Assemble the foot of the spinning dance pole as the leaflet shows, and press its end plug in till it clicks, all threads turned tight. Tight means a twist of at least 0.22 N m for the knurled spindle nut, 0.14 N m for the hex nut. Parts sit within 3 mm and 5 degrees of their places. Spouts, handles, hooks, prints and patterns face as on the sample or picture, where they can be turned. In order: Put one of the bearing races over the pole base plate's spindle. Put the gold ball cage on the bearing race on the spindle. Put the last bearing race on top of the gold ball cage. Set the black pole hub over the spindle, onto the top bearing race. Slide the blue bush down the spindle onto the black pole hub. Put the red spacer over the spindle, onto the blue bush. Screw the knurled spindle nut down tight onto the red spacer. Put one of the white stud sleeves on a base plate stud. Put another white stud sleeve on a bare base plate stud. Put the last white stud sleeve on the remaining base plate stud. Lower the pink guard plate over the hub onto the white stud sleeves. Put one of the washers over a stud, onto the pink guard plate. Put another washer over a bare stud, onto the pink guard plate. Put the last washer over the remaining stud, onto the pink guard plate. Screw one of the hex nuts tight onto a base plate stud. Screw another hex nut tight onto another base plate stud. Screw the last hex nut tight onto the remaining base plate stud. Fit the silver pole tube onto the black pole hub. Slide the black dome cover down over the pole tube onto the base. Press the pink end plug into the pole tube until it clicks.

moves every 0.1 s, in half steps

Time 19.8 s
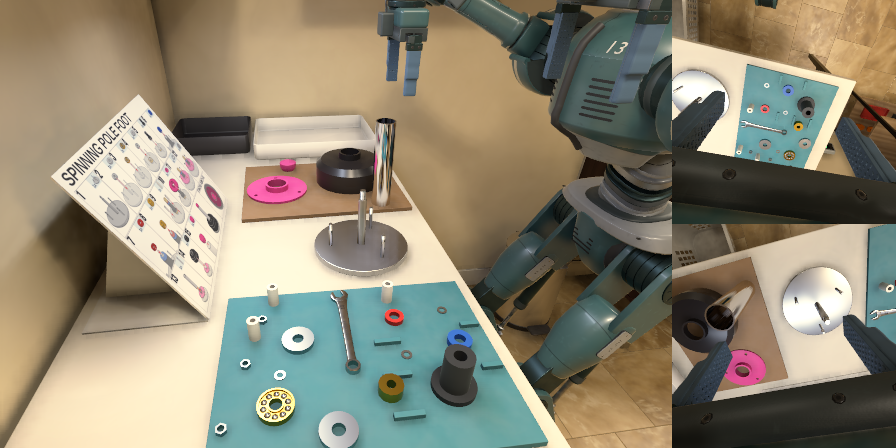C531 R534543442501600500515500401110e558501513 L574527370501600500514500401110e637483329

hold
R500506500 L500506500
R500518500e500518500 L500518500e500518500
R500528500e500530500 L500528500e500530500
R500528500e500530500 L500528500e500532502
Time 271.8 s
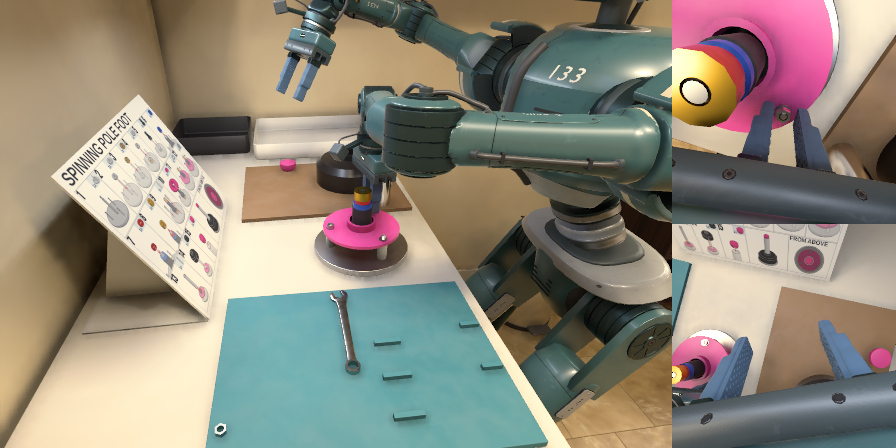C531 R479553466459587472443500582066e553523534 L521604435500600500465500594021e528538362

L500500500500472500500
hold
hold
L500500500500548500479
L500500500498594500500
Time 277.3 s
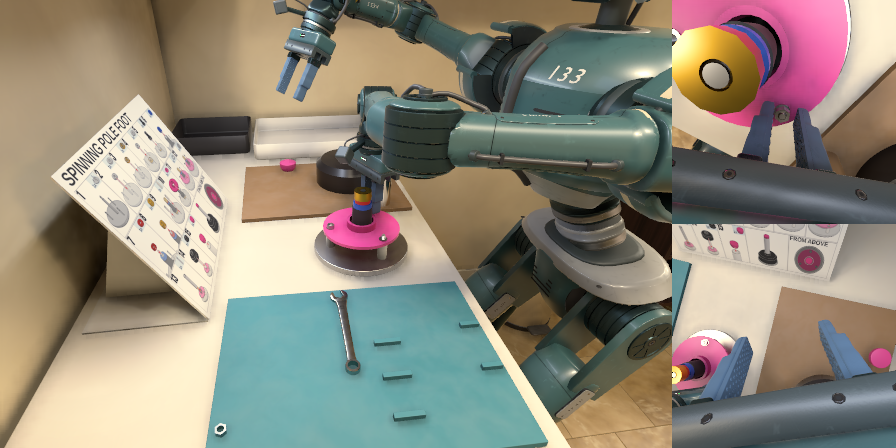C531 R479553466459587472443500582066e553523534 L521604436500600500446500584021e528538362

hold
L500500500500508500479
L500500500500546500500
L500500500500588500500
L500500502500612500500
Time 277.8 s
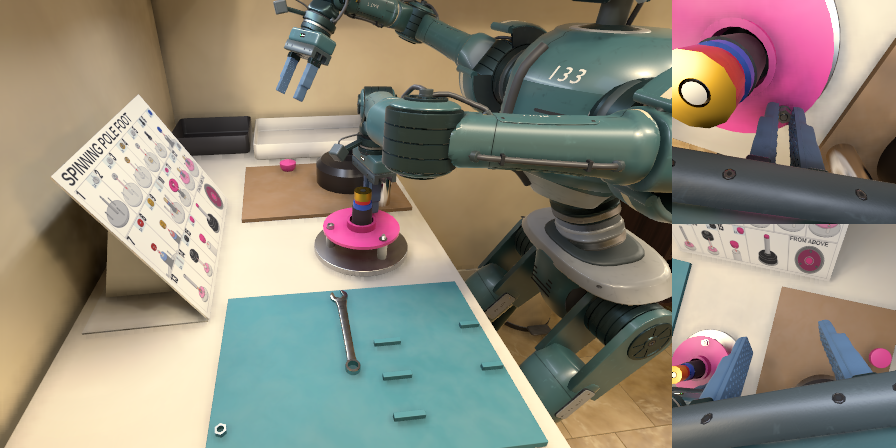C531 R479553466459587472443500582066e553523534 L521604435500600500474500597012e528538362

L500500502500618500500
L500500502500618500500
L500500502500618500500
L500500500500616500500
L500500500500616500500
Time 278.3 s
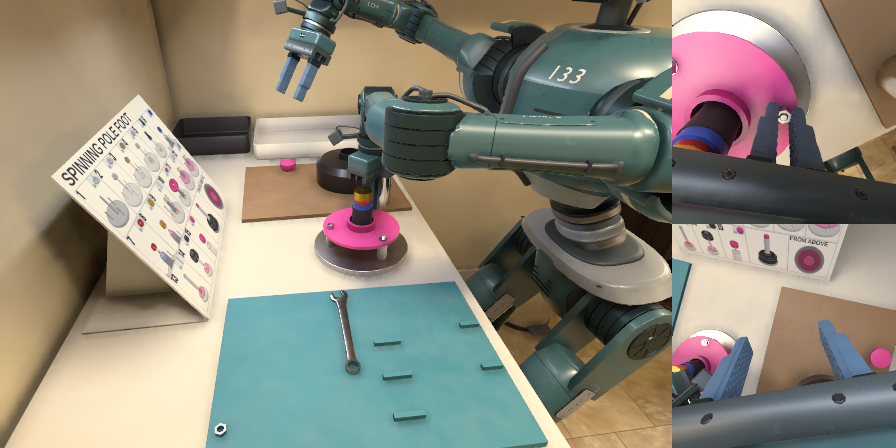C531 R479553466459587472443500582066e553523534 L522604436500600500571500571012e528539362

L500500500498616500500
L498500500498610500500
L498500500500572500500
L498500500500520500510
L498500500500458500509
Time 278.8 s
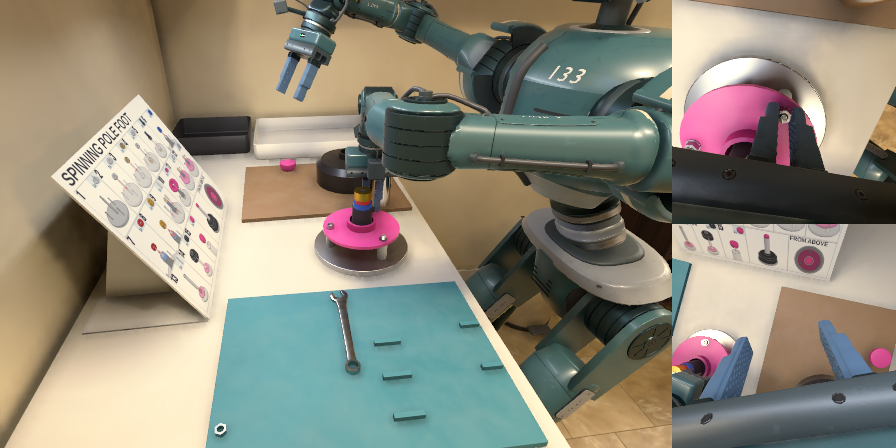C531 R479553466459586472443500582066e553523534 L522604436500600500600500507014e528539362

L498500500500410500500
L500500500500386500500
L500500500500384500500
L500500500500384500500
L500500500502382500500
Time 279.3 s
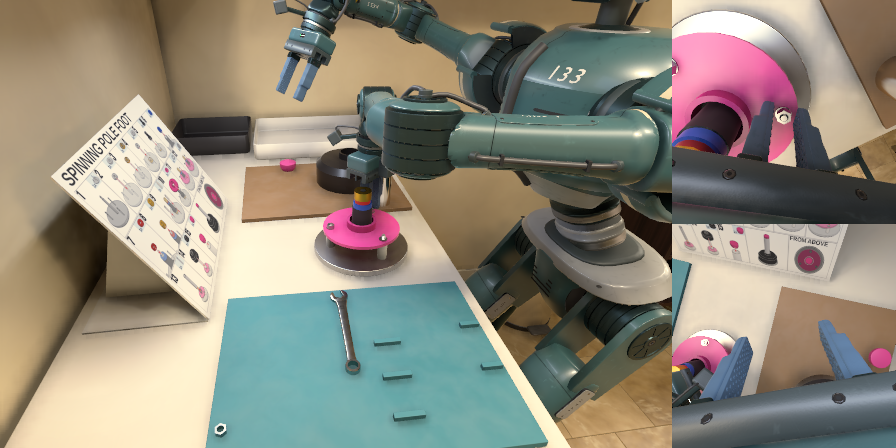C531 R479553466459587472443500582066e553523534 L521604436501600500555500584021e528539362

L500500500502382502500
L500500500500382500500
L500500500500384500500
L500500500500390500500
L500500500500430500500
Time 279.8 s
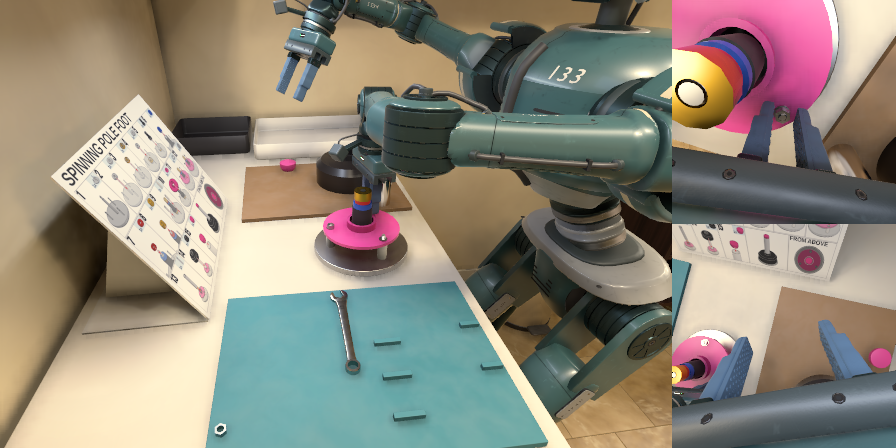C531 R479553466459587472443500582066e553523534 L521604436500600500456500590021e528538362

L500500500500472500500
hold
hold
L500500500500534500479
L502500500500568500500
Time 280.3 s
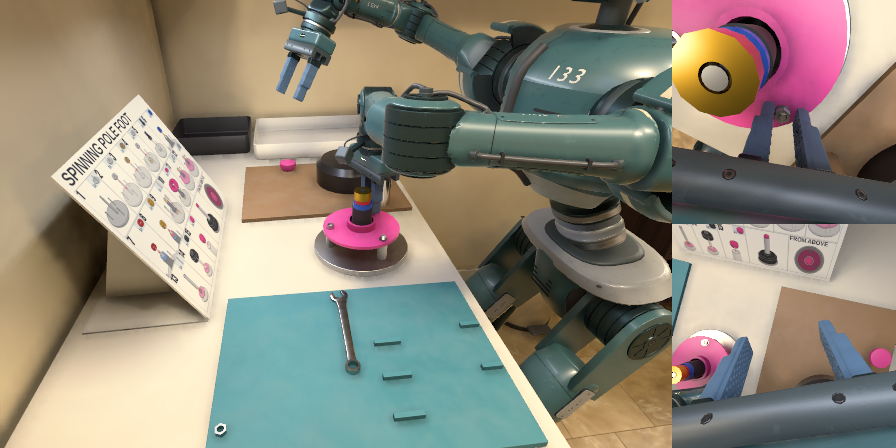C531 R479553466459587472443500582066e553523534 L521604436500600500452500588016e528538362

L502500500500584500500
L500500502500586500500
L500500502500586500500
L500500500500580500500
L500500500500552500500
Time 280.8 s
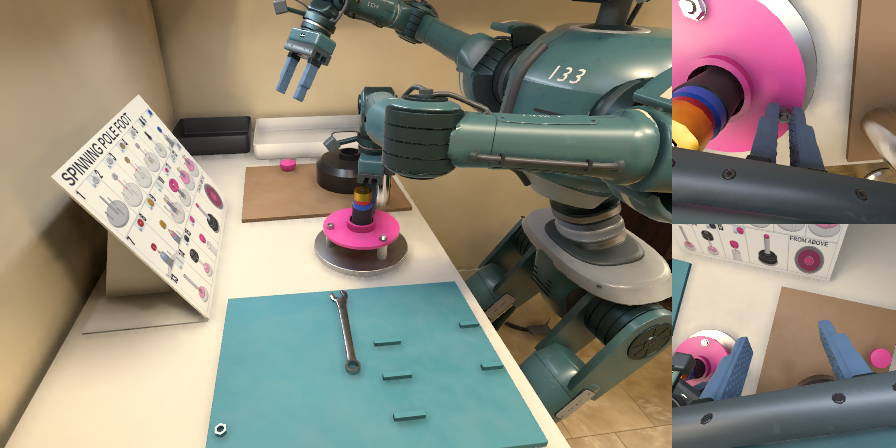C531 R479553466459587472443500582066e553523534 L521604436500600500525500597012e528538362

L500500500500512500510
L500500500500456500509
L500500500500410500500
L500500500500388500500
L500500500500384500500
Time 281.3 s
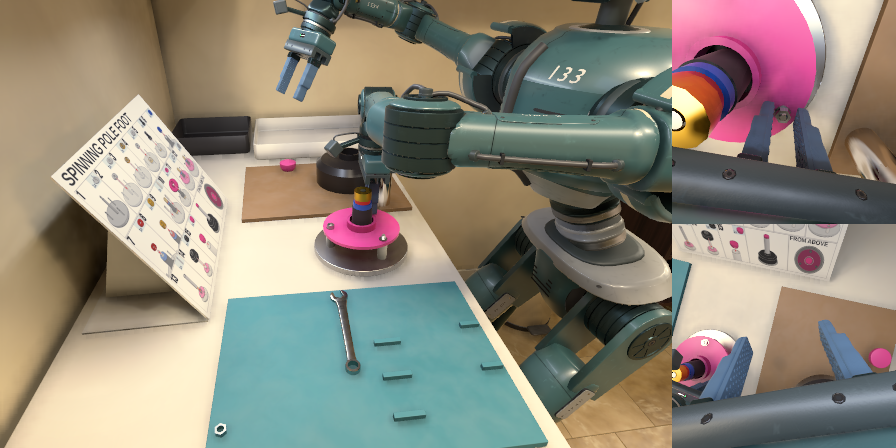C531 R479553466459587472443500582066e553523534 L521604436500600500482500598021e528538362

L500500500500384500500
L500500500502382500500e498506498
L500500500502382500500
L500500500500390500500
L500500500500422500500
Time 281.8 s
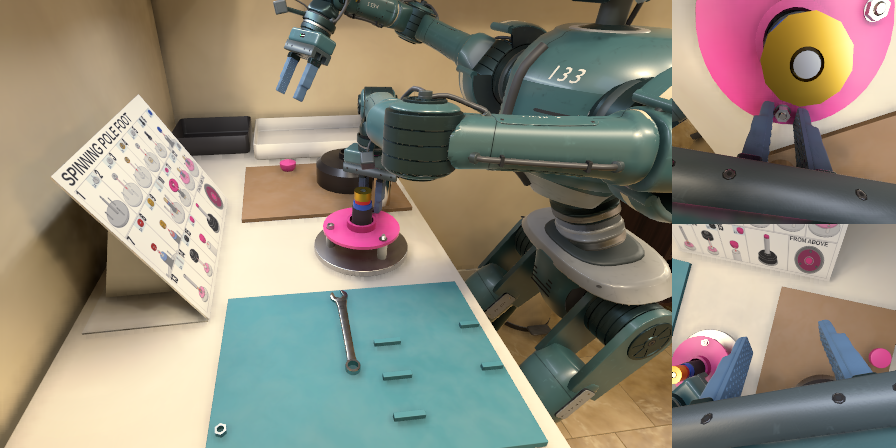C531 R479553466459587472443500582066e553523534 L521604436500600500406500535021e528539362

L502500500500456500500e500492500
L502502500500476500500e503456509
R500500500 L508502501498482498500e512404526
L510504502499484496500e534356556
L499500496500478500500e550354565
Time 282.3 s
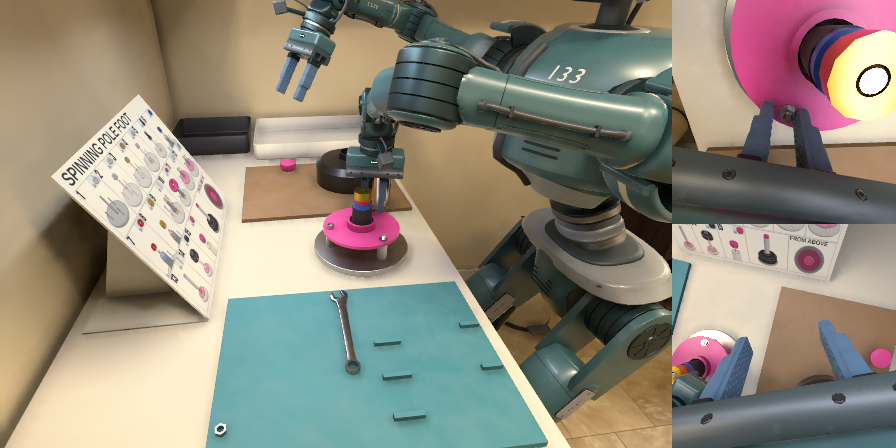C531 R479553466459587472443500582066e553523534 L523604436501600500400501509021e531521368

L491500494500476502500e541410547
L493498495500480502500e524458526
L500500498500486500500e515478519
L502500500500490500500e512484514
Le507492507
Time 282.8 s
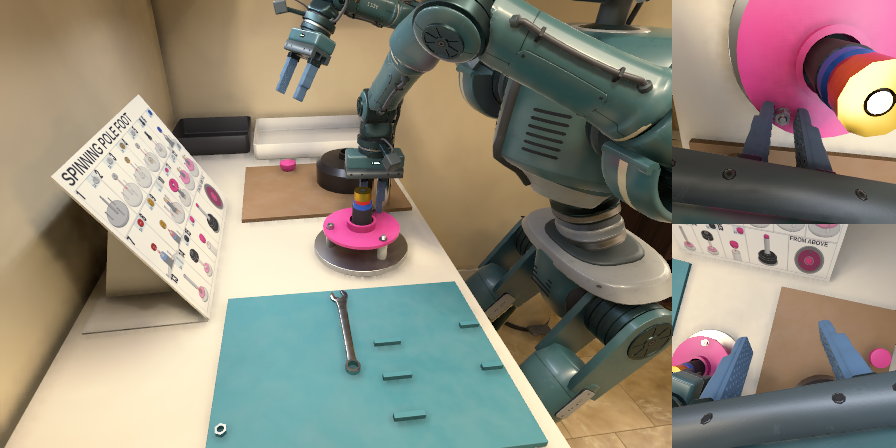C531 R479553466459587472443500582066e553523534 L522604436500600500400500492021e538507376

hold
hold
hold
L500500500500500500479
L500500500500506498500
L500500500500534498500
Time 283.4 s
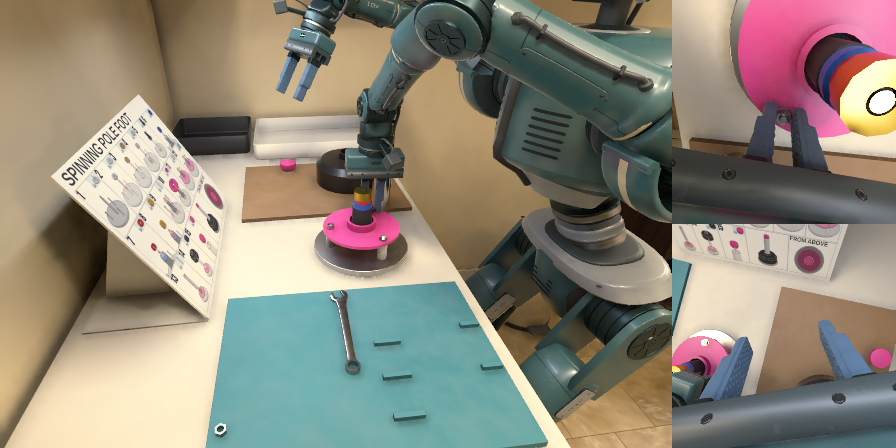C531 R479553466459586472443500582066e553523534 L522604436500600500400500493013e538507376

L498502500500564500500
L500500500500580500500e479530476
L500500500500582500500
L500500500500572500500e481534477
L500500500500562500500e481538477
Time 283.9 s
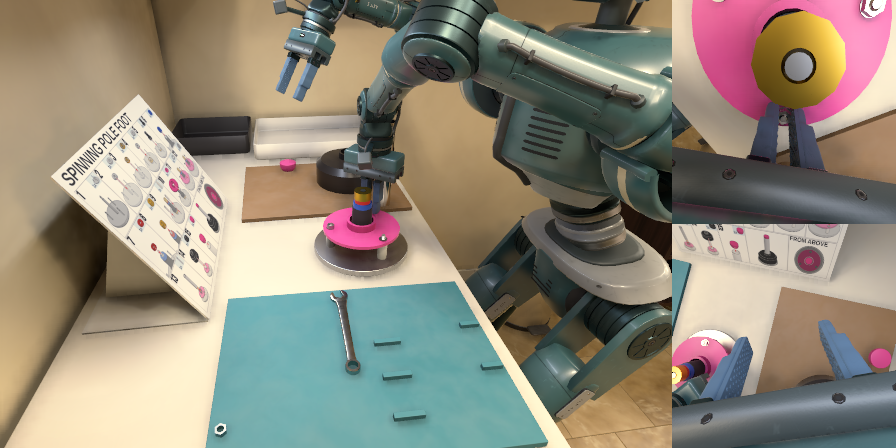C531 R479553466459587472443500582066e553523534 L521604436500600500416500554012e534513371

L500500500500554498500
L500500500500554498500
L500500500500554500500
L500500500500554500500
L500500500500554500500
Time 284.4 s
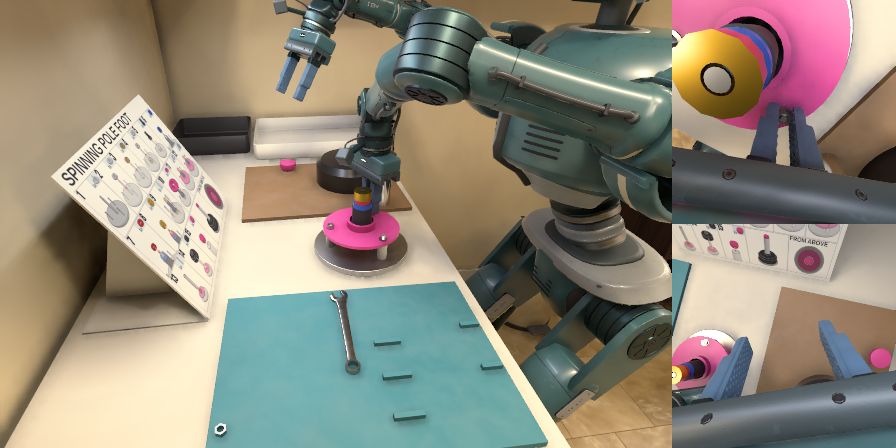C531 R479553466459586472443500582066e553523534 L521604436500600500450500587012e532518368

L502500500500556500500
L502500500500556500500
L502500500498554500500
L502500500498536498500
hold
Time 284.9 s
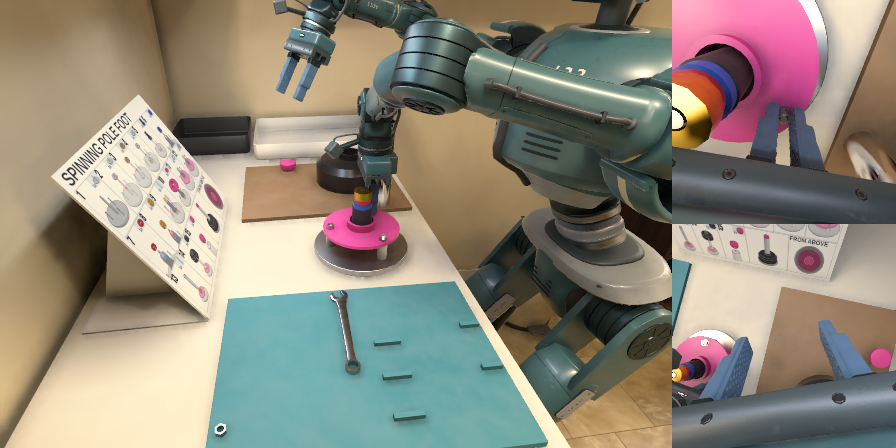C531 R479553466459587472443500582066e553523534 L521604436500600500490500599012e531521367

L502500498500506500500
hold
hold
L502500498500502500510
L502500498500502500509
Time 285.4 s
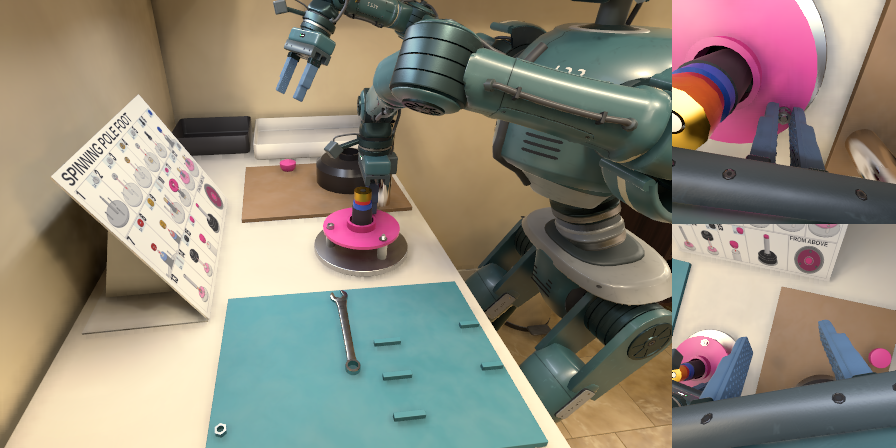C531 R479553466459587472443500582066e553523534 L521604436500600500491500600015e531521367

L500500500
hold
L500496500
L500476500
L498452498
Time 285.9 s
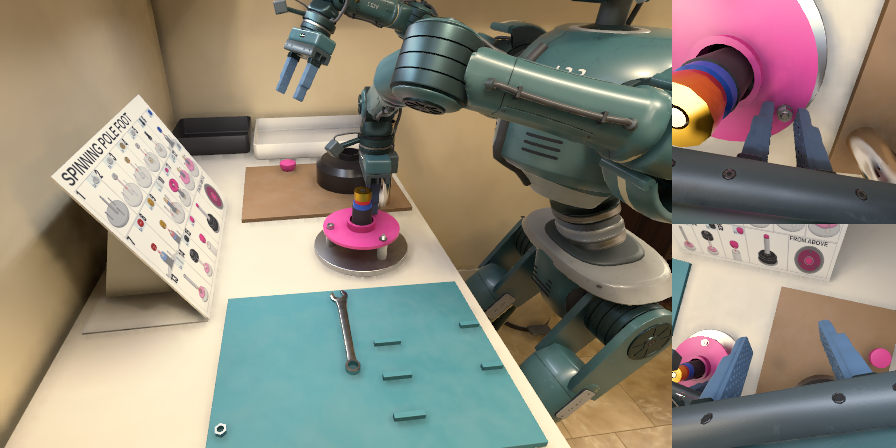C531 R479553466459587472443500582066e553523534 L522602436500600500492500600021e531520367

L497424493
L492406485
L482408463
L472428437498502498500
L461462415498504498500
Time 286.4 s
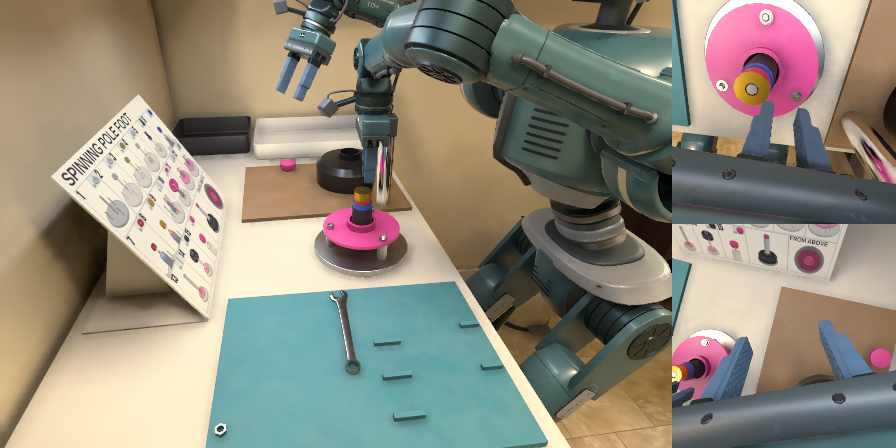C531 R479553466459586472443500582066e553523534 L518582428500600500493500600021e533510357

L456492406500504500500
L455516402500504500500
L455526404500504500500
L455530404498504500500
L455530404498504500500
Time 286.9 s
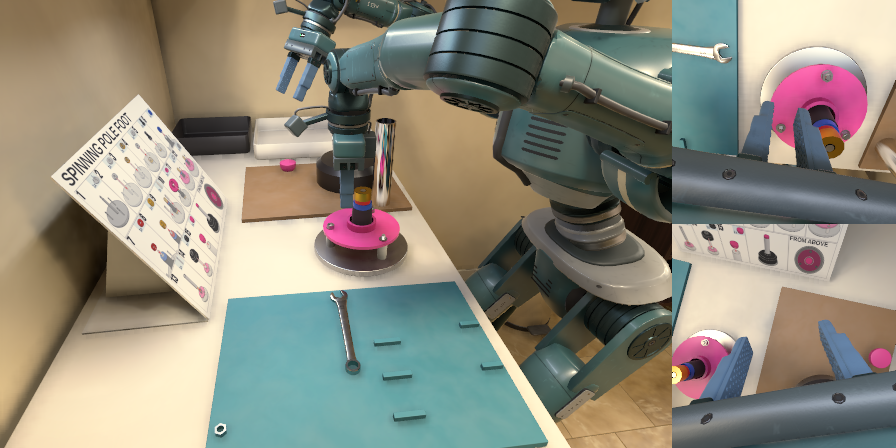C531 R479553466459586472443500582066e553523534 L507585403500600500497500600021e534512336

L455530402500504500500
L455530402500504500500
L455530404
L455530404498504500500
L455532404500504500500
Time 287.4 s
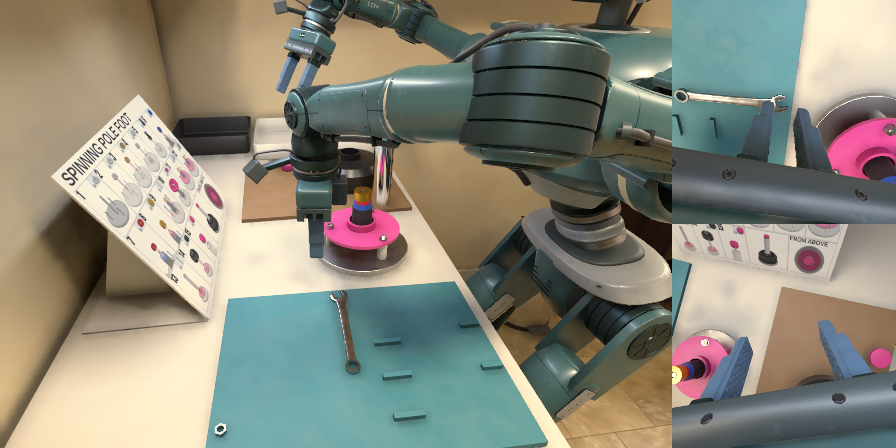C531 R479553466459586472443500582066e553523534 L495593378501600500500500600021e538519320

L455530404500504500500
L455530404
L455530404500504502500
L455530404500504502500
L455530404500504500500e507522483
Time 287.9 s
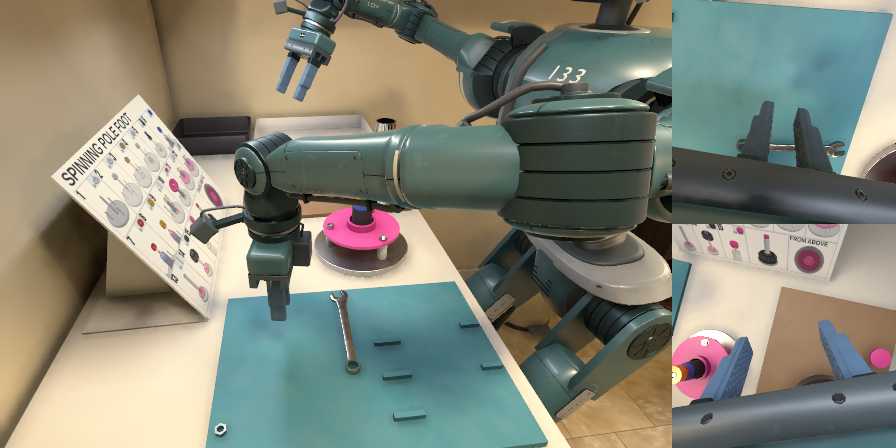C531 R479553466459586472443500582066e553523534 L484601352500600500504500600021e542526310

L454530406500504500500
L454530406
L456530406500504500500
L458528408500504500500
L465524428
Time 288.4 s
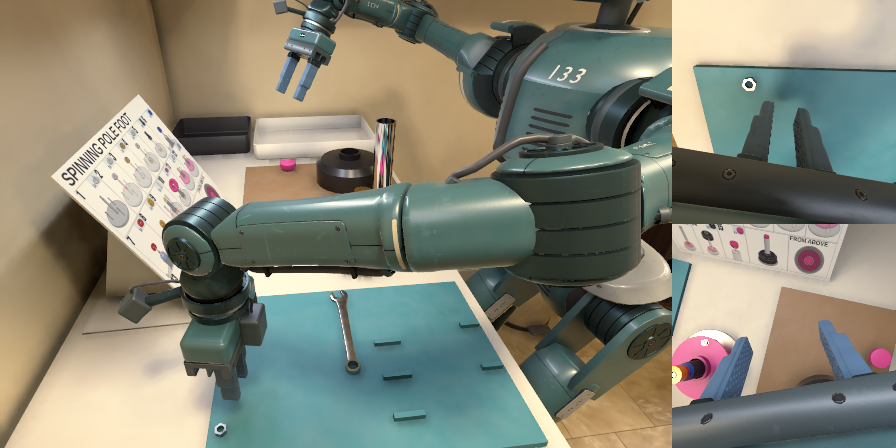C531 R479553466459586472443500582066e553523534 L473608329501600501506499600021e542534309

L476516450498502502500
L488508476
hold
hold
hold
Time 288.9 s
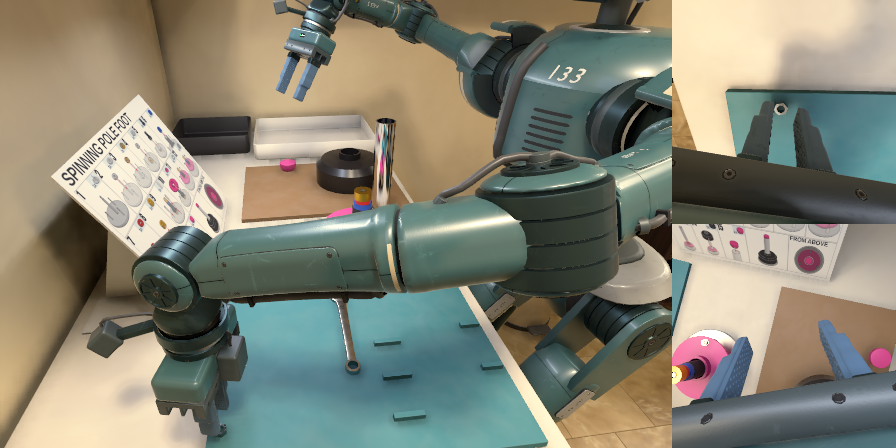C531 R479553466459587472443500582066e553523534 L469611320500600500508500600021e541537310

L500504498500506500500
L500510498500514500500
L502516498500520500500
L502518498500522500500
L502520498500516500500
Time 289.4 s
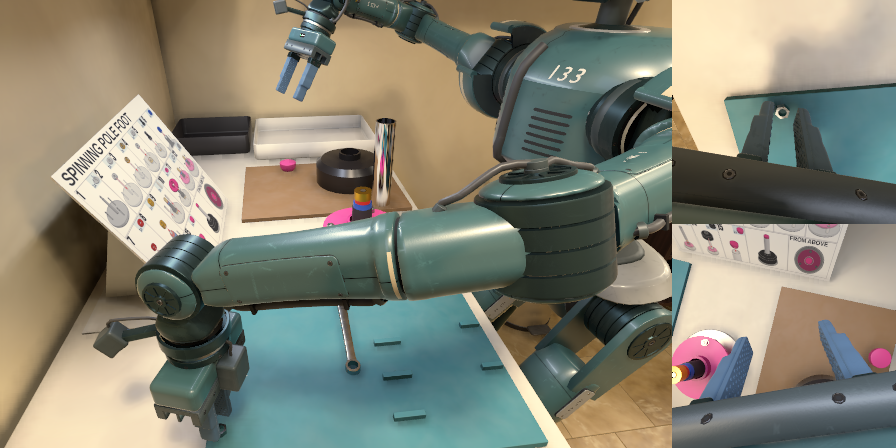C531 R479553466459587472443500582066e553523534 L470614320500600500520500598021e541538310

L500518500
L500512500500502500500
hold
hold
L500500500500500500479
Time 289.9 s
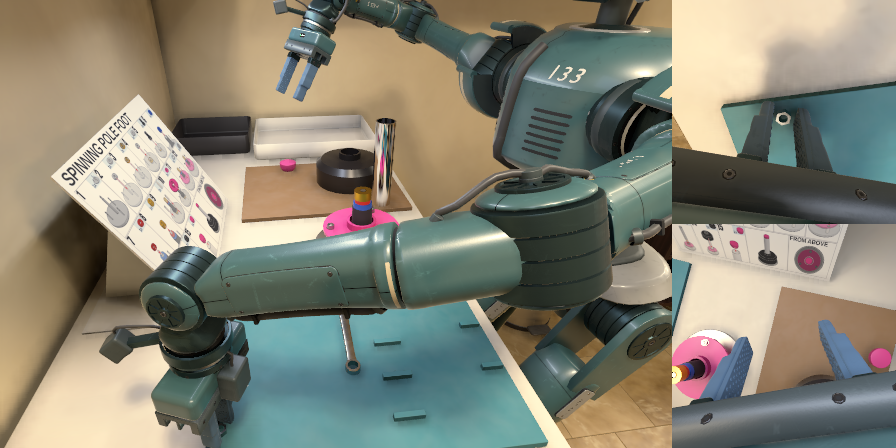C531 R479553466459587472443500582066e553523534 L470616320500600500524500597021e541540311

hold
hold
hold
hold
hold
L503478505
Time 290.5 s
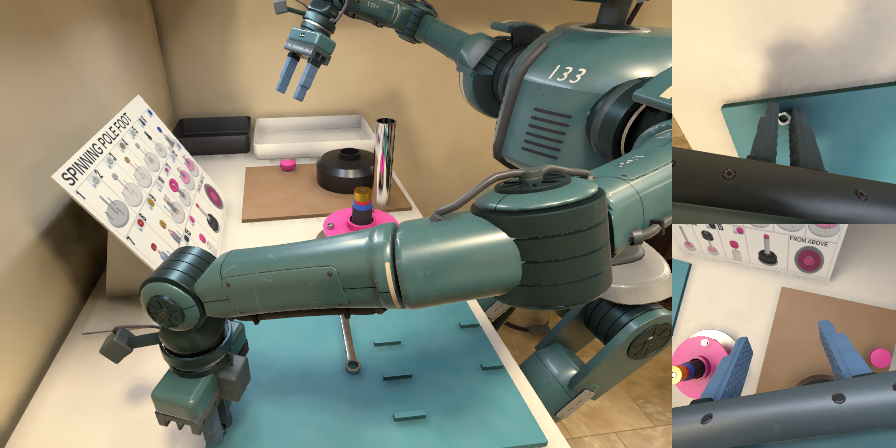C531 R479553466459587472443500582066e553523534 L470616320500600500524500597012e541540311

L510460514500496500500
L526458541500490500500
L544472568500484500500
L556480584500482500500
L559482588500480500500e511462492
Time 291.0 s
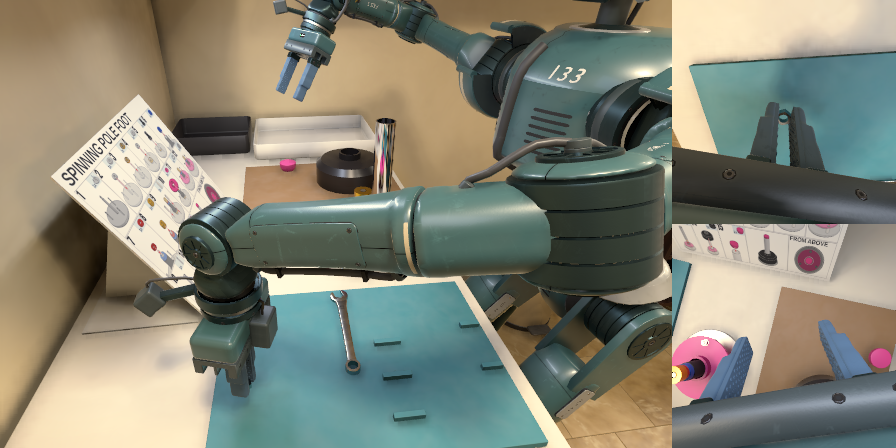C531 R479553466459587472443500582066e553523534 L478608332500600500514500599012e544532306

L559486590500480498500
L558486592502480498500
L560486593502480500500
L561486591500480500500
L559486590500480500500
